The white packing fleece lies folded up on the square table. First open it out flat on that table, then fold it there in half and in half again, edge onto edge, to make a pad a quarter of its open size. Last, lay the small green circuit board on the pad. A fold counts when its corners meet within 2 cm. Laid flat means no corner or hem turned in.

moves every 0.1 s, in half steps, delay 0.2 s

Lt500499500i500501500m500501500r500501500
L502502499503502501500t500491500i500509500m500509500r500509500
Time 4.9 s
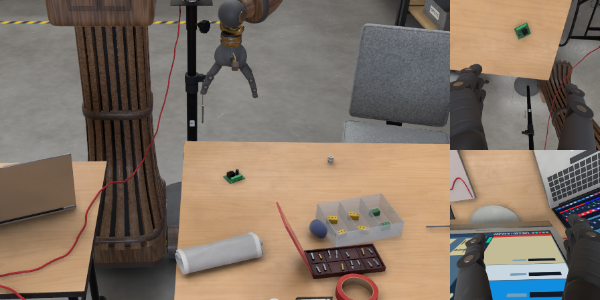C534 R306713549500600500600500507126t500425645i523574647m500574647r477574647e320672632 L509707640500600500400500493126t500576645i523426647m500426647r477426647e555638711

L502508495505506502500t500488500i500512500m500512500r500512500
L501512493508508503500t500489500i500511500m500511500r500511500
L503518492506512504500t500491500i500511500m500511500r500511500
L504526491498518501500t500493500i500511500m500511500r500511500
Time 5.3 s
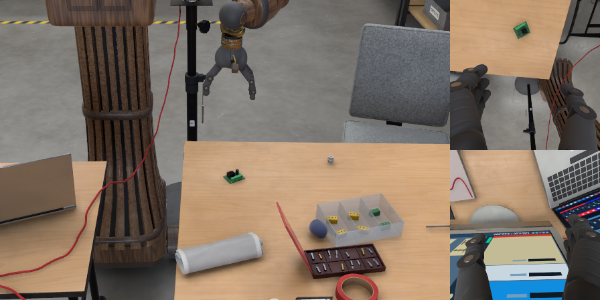C534 R306713549500600500600500507126t500425645i523574647m500574647r477574647e320672632 L509708639499600504400499497110t500565645i523437647m500437647r477437647e550656712

L504532487495522498500t500494500i500511500m500511500r500511500
R499498503 L504534485497526499500t500494500i500511500m500511500r500511500
L505534484501526502500t500493500i500511500m500511500r500511500
L507536483502526504500t500492499i500511500m500511500r500511500
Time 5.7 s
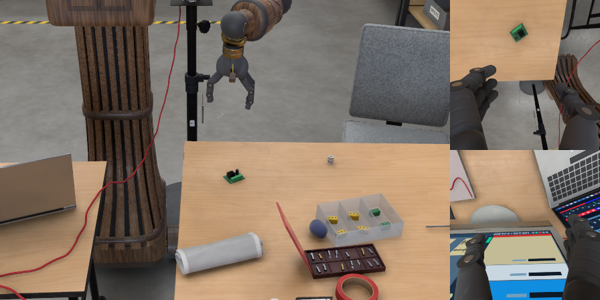C534 R306713549500600500600500507126t500425645i523574647m500574647r477574647e320672632 L510715636498600503401498513091t500558646i523450647m500450647r477450647e543669713

L506538481502526504500t500491499i500504500m500504500r500504500
L504538482504526503500t500490500i500505500m500505500r500505500
L505536484504526503500t500490500
L505536484502526504500t500499500i500502500m500502500r500502500
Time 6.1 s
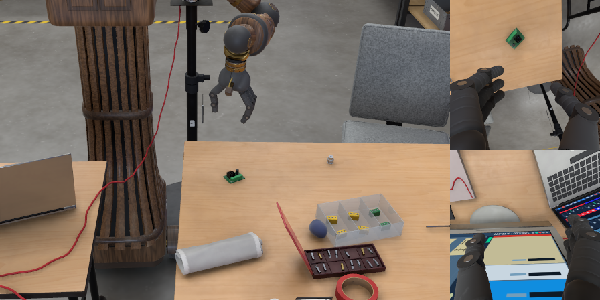C534 R306713549500600500600500507126t500425645i523574647m500574647r477574647e319672632 L512723632496600506405495532074t500550645i523458647m500458647r477458647e534681710

L505536484502526504500t500489499i500508499m500508499r500508499
L505536484502526504500t500497500i500501500m500501500r500501500
L504536482502526504500t500496500
L506536481500526504500t500499500i500497500m500497500r500497500
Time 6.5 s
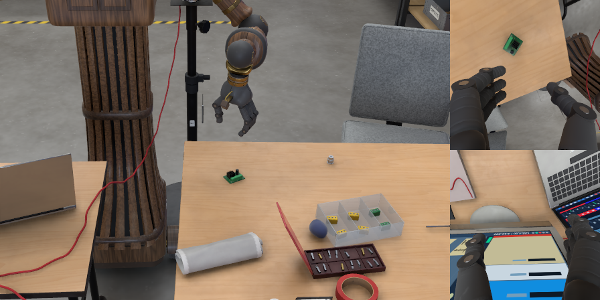C534 R306713549500600500600500507126t500425645i523574647m500574647r477574647e319672632 L513732628495599509414491550060t500542645i523464646m500464646r477464646e526689707

L507536483500526504500
L507536483502526504500
L504536482502526504500
L504536482500526504500
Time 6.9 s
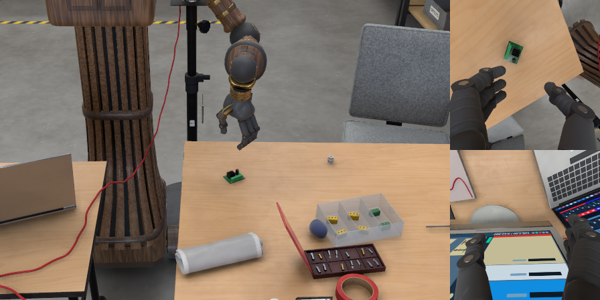C534 R306713549500600500600500507126t500425645i523574647m500574647r477574647e319672632 L514740624493599511426487566062t500541645i523461647m500461647r477461647e520694703

L505536484500526504500
L506532486500524504500
L504526487500520504500
L504522489502514504500
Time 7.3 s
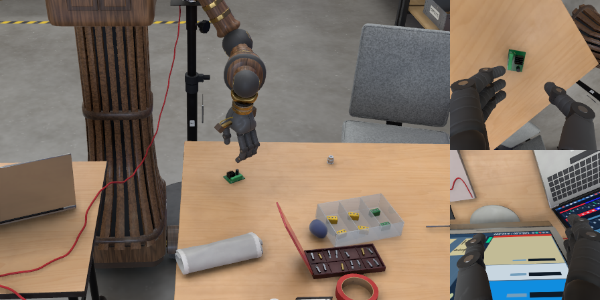C534 R306713549500600500600500507126t500425645i523574647m500574647r477574647e319672632 L515748620491599514441484579062t500541645i523461647m500461647r477461647e515697698

L501514493501510502500
L501506497
hold
hold
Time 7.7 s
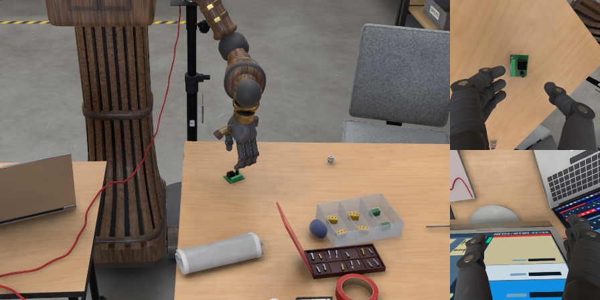C534 R306713549500600500600500507126t500425645i523574647m500574647r477574647e319672632 L516751619491598515448482583062t500541645i523461647m500461647r477461647e512698695

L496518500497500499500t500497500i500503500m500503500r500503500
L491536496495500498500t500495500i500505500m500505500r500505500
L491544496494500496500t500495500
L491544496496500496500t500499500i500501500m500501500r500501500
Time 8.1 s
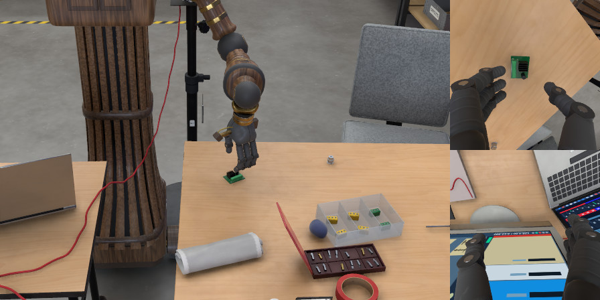C534 R306713549500600500600500507126t500425645i523574647m500574647r477574647e319672632 L515755618492599513448484584059t500539645i523463647m500463647r477463647e510699696

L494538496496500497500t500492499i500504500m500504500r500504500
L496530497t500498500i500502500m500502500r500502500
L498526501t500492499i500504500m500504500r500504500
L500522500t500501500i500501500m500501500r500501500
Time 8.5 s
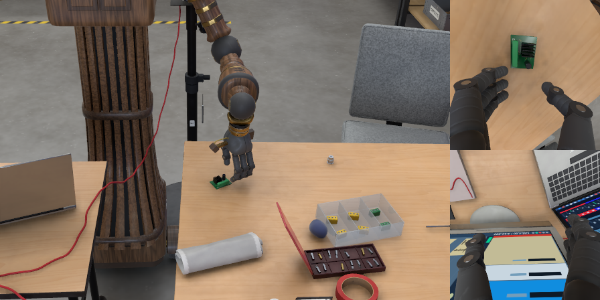C534 R306713549500600500600500507126t500425645i523574647m500574647r477574647e319672632 L514764617493599511448488584050t500534645i523467647m500467647r477467647e506702696

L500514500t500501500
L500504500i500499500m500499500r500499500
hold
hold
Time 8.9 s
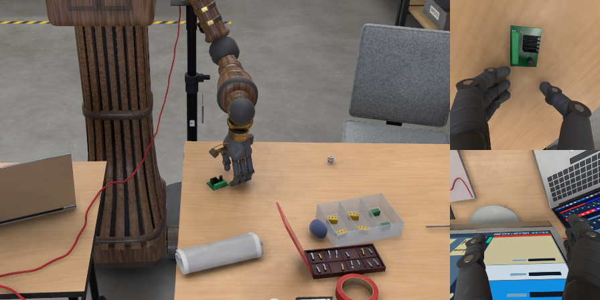C534 R306713549500600500600500507126t500425645i523574647m500574647r477574647e319672632 L514767617494599510447488584048t500534645i523468646m500468646r477468646e505702696

L488488495i500498500m500498500r500498500
L477474485
L465476475i500499500m500499500r500499500
L456490470
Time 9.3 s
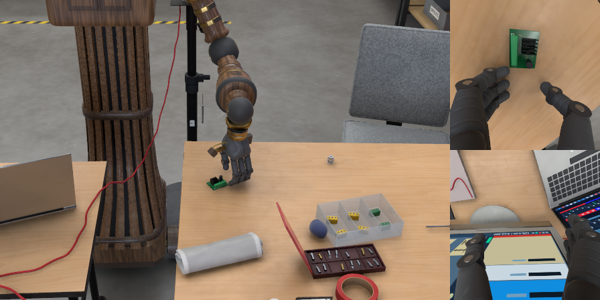C534 R306713549500600500600500507126t500425645i523574647m500574647r477574647e320672632 L512764616494599510447488584050t500534645i523467646m500467646r477467646e504702695

L456498470
L463504476
L479512484
L492518493
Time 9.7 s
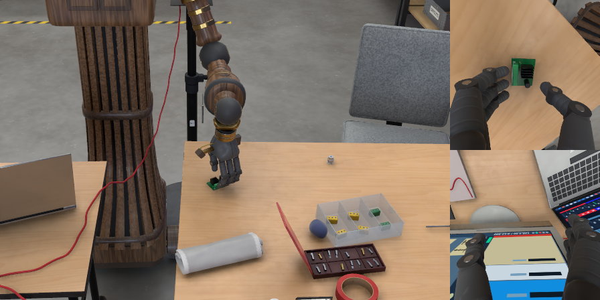C534 R306713549500600500600500507126t500425645i523574647m500574647r477574647e319672632 L503763610494599511447488584050t500534645i523467646m500467646r477467646e496704689

L498514501
hold
hold
Lt500496500i500504500m500504500r500504500
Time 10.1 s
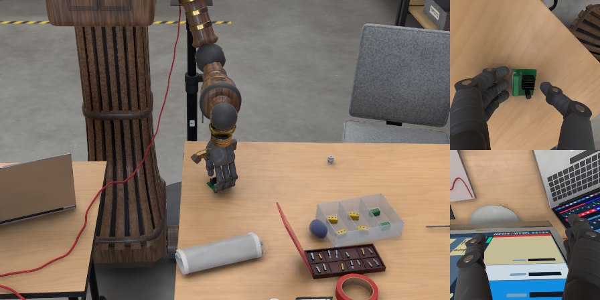C534 R306713549500600500600500507126t500425645i523574647m500574647r477574647e319672632 L501766609493599511447488584050t500534645i523467646m500467646r477467646e494705688

L500500500t500488500i500512500m500512500r500512500
hold
Lt500488500i500512500m500512500r500512500
Lt500497500i500501500m500501500r500501500
Lt500492497i500501499m500503499r500503499
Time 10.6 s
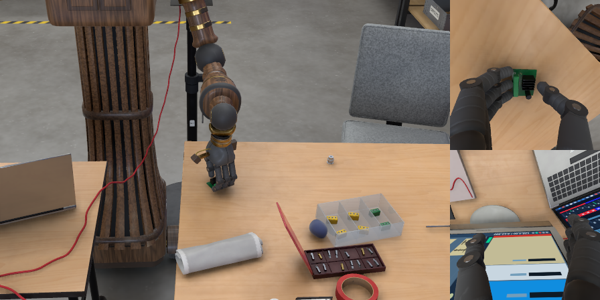C534 R306713549500600500600500507126t500425645i523574647m500574647r477574647e319672632 L501766609494599510447488584033t500526645i523476647m500476647r477476647e494705688

Lt500486495i500504498m500506498r500505498
Li500505498m500508497r500507497
Lt500486495i500506498m500511497r500510497
Lt500487496i500504499
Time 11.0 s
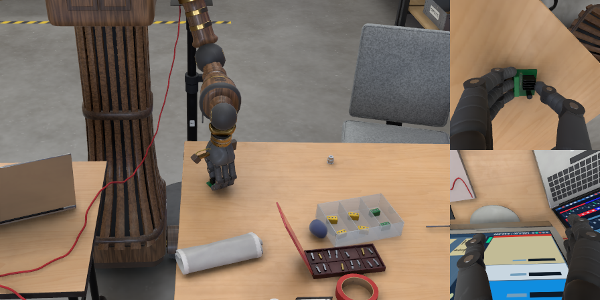C534 R306713549500600500600500507126t500425645i523574647m500574647r477574647e319672632 L501766609494599510447488584030t500523644i523480645m500475647r477476647e494705688

L500502500
hold
hold
hold
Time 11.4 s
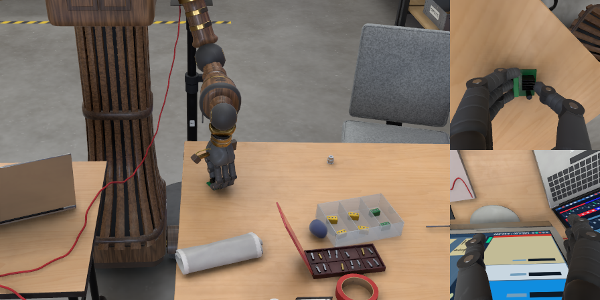C534 R306713549500600500600500507126t500425645i523574647m500574647r477574647e319672632 L501766609494599510447488584030t500523644i523484644m500475647r477476646e494705688

hold
L501502502
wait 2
L500484500
L503464501
L517458503500494500500
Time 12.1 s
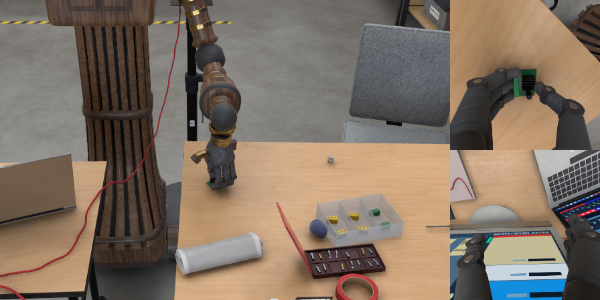C534 R306713549500600500600500507126t500425645i523574647m500574647r477574647e320672632 L501766609494599510447488584030t500523644i523484644m500475647r477476646e494705688

L536466509500488500500
L560482513500482500500
L581494515500476500500
L591500517500472500500
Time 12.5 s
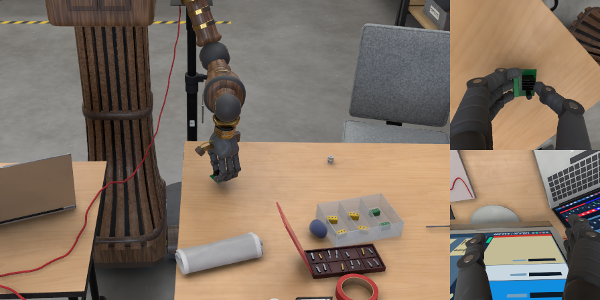C534 R306713549500600500600500507126t500425645i523574647m500574647r477574647e319672632 L507758610493599510442488581030t500522644i523484644m500475647r477476646e502702690

L591500517499470498500
L589498518499470498500
L589498518498470501500
L591500517498470501500
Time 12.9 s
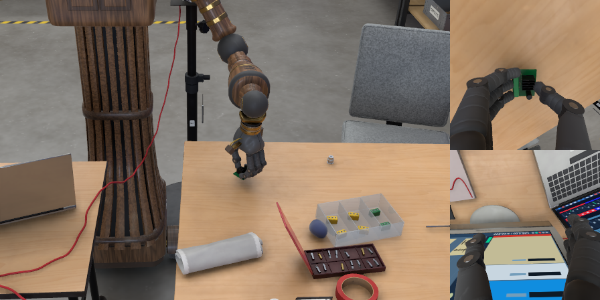C534 R306713549500600500600500507126t500425645i523574647m500574647r477574647e319672632 L526758613492599508426489567030t500522644i523484644m500475647r477476646e516695693

L591500517500470500500
L591498517500470500500
L591498517500472500500
L591498517500472500500
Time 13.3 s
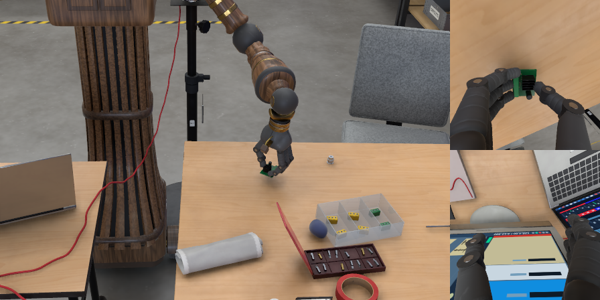C534 R306713549500600500600500507126t500425645i523574647m500574647r477574647e319672632 L546758617490599506413488548030t500522644i523484644m500475647r477476646e527687694

L589500516500472500500
L577502515500474500500
L564504513499478498500
L542510508499486498500
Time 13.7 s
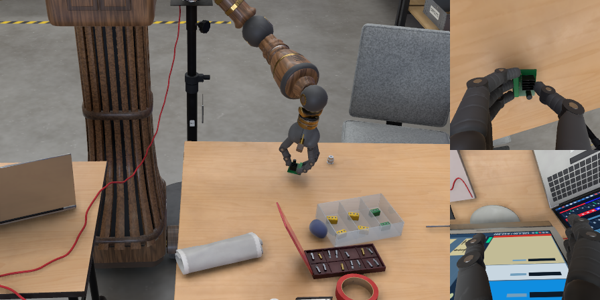C534 R306713549500600500600500507126t500425645i523574647m500574647r477574647e319672632 L566759620488599503405487528030t500522644i523484644m500475647r477476646e532681691

L522516504502494499500
L510520502502498499500
L504522500
L500524500
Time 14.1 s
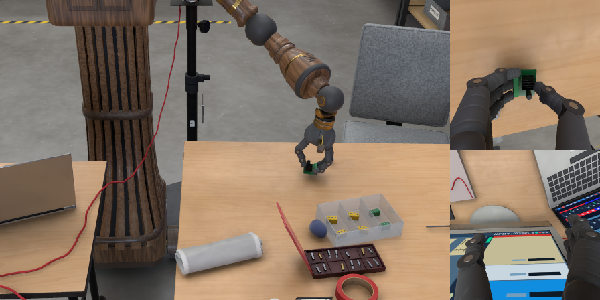C534 R306713549500600500600500507126t500425645i523574647m500574647r477574647e319672632 L574761622488599503403487519030t500522644i523484644m500475647r477476646e532679686

L498522501
L501512502t500488497m500512497
hold
hold
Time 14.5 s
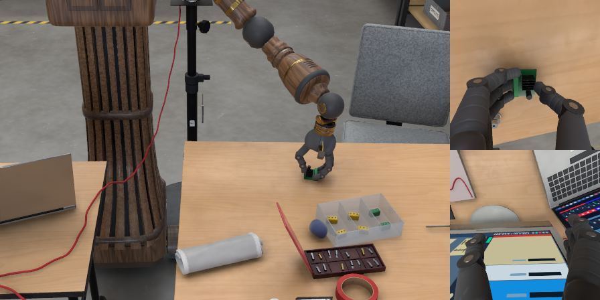C534 R306713549500600500600500507126t500425645i523574647m500574647r477574647e319672632 L574766622488599503403488519030t500523644i523484644m500475647r477476646e531680683

hold
Lt500494498m500506498r500505499
L498500501t500500499m500500501r500499500
Lt500501500i500498500m500498500r500498500
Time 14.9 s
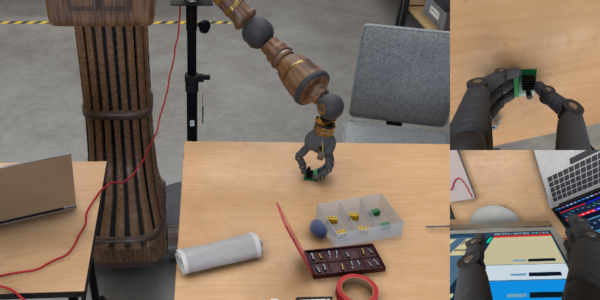C534 R306713549500600500600500507126t500425645i523574647m500574647r477574647e319672632 L575766622488599503403488519030t500523645i523484644m500475647r477476646e531680684

Lt500502500i500497500m500497500r500497500
Lt500503500i500495500m500496499r500496500
Lt500509500i500489501m500492500r500493500
L500498500i500488502m500494500
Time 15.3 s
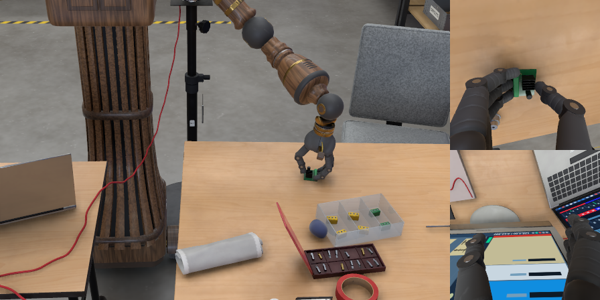C534 R306713549500600500600500507126t500425645i523574647m500574647r477574647e320672632 L574766622488599503403488519035t500525645i523482644m500472647r477473647e531680684

Li500490502m500497500r500497500
Li500494501r500499500
Li500497501m500501500
Li500498500
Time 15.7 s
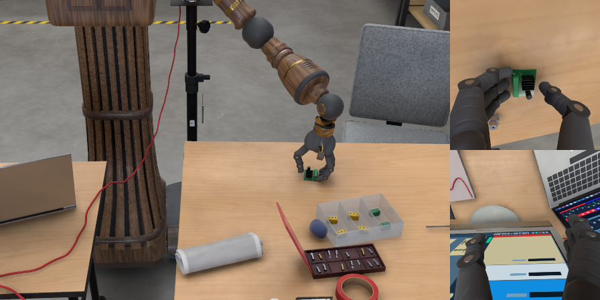C534 R306713549500600500600500507126t500425645i523574647m500574647r477574647e320672632 L574766622488599503403488519048t500533645i523470646m500467647r477468647e531680684

L500498500
Li500499500
L500496500
L500484500
L500464500
L500448500
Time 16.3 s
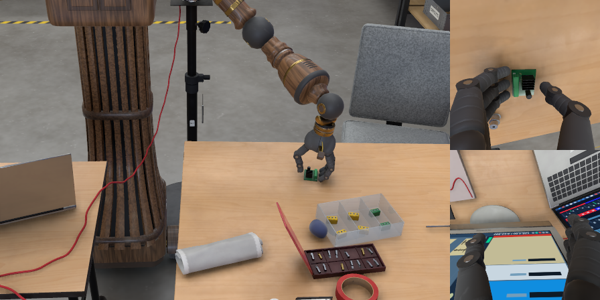C534 R306713549500600500600500507126t500425645i523574647m500574647r477574647e319672632 L574765622488599503403488519048t500534645i523468646m500468647r477468647e531680685

L497436499498500501500
L483436488495504498500t500495500i500505500m500505500r500505500
L463446471491512496500
L443466457488520495500m500505500r500505500
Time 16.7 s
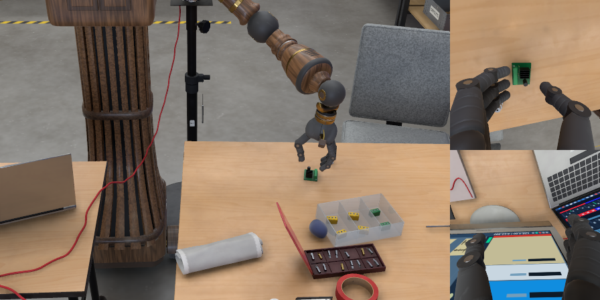C534 R306713549500600500600500507126t500425645i523574647m500574647r477574647e320672632 L573752621489599501403489521047t500533645i523469646m500469647r477469647e536677692

L429486444485524492500i500501500m500501500r500501500
L422498438481528489500t500493498i500503499m500504499r500504499
L420500435481528489500t500497500i500501500m500502500r500501500
L421500436483528488500t500493498i500504499m500504499r500504499
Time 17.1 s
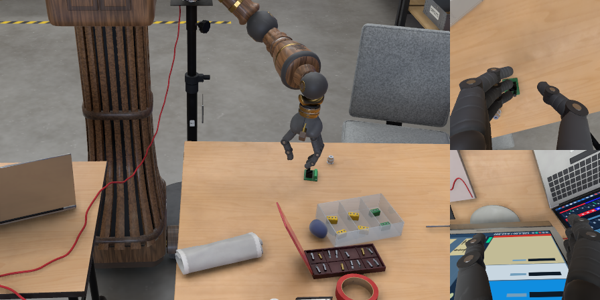C534 R306713549500600500600500507126t500425645i523574647m500574647r477574647e320672632 L559748609495599491408499538038t500528645i523473646m500473647r477473646e533681695

L421498436482528487500t500502501i500500501m500500501r500500501
L421498436483526484500t500502501
L420500437483526484500m500498500
L420500437485526483500m500499500r500499500
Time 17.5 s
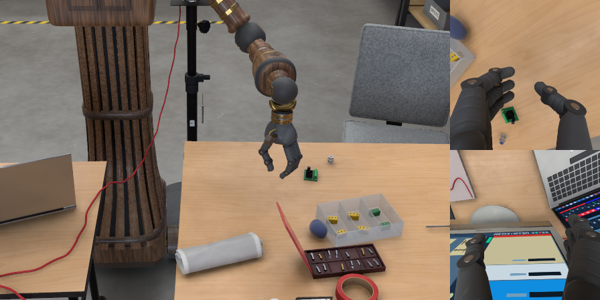C534 R306713549500600500600500507126t500425645i523574647m500574647r477574647e320672632 L541748595502598479418514556034t500526644i523474647m500475647r477475647e522691691

L421500436485526483500
L421500436487526482500
L420500437486526480500
L420500437486526480500
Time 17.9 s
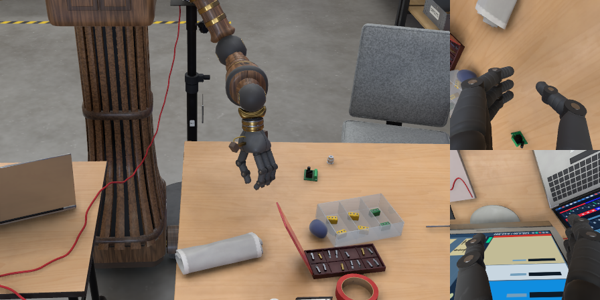C534 R306713549500600500600500507126t500425645i523574647m500574647r477574647e319672632 L524748580509594467434531568036t500527645i523474647m500474647r477474647e506699684

L421498436487526479500
L421500436487524478500
L421502436487524478500
L437512436487520479500
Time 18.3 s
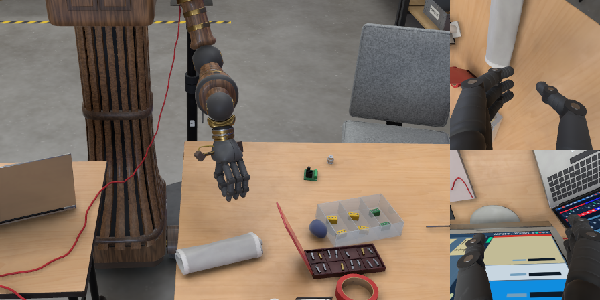C534 R306713549500600500600500507126t500425645i523574647m500574647r477574647e319672632 L507748566516588455454547575036t500527645i523474647m500474647r477474647e487703677

L463526431487514482500
L489534438487508488500
L505532453490504494500
L511522472
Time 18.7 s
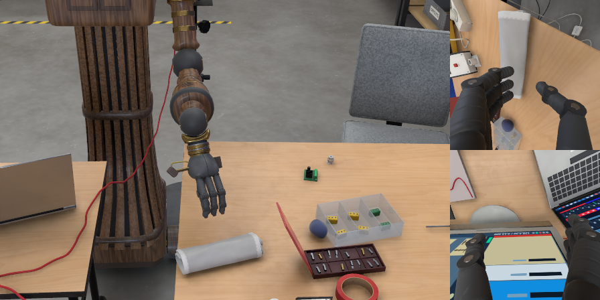C534 R306713549500600500600500507126t500425645i523574647m500574647r477574647e319672632 L497752551522581445470559575036t500527645i523474647m500474647r477474647e476701668

L506508490496500500500
L503500501
hold
hold
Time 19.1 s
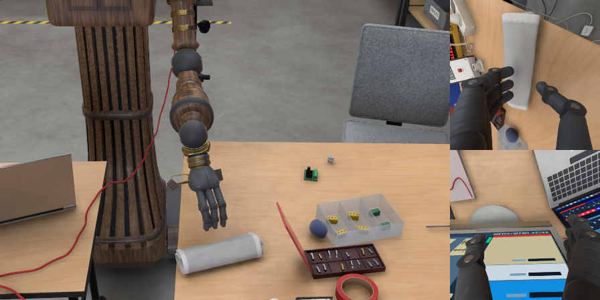C534 R306713549500600500600500507126t500425645i523574647m500574647r477574647e319672632 L499755547522579443471562573036t500527645i523474647m500474647r477474647e476700665

hold
L505510488
L507522479500502500500
L509526473500504500500
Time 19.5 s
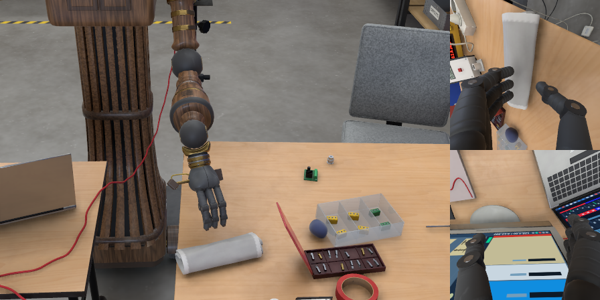C534 R306713549500600500600500507126t500425645i523574647m500574647r477574647e319672632 L499756546522579442471562573036t500527645i523474647m500474647r477474647e477699664

L508526476500504500500
L508520480
L504518487
L504510487
